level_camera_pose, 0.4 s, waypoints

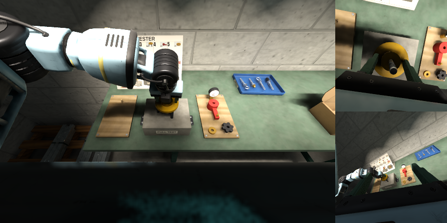R 353 41 -20, -18 22 96, 93 35 10, 110. L -3 377 348, 1 94 34, 100 1 -7, 68. Base. Head 0 53. Camera 542, 0 80 60, 100 0 0
R588510245482522596593535510110 L499594337501594534600501493068 B500500500 E500500

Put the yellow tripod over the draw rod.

L499594337501594534600501493038
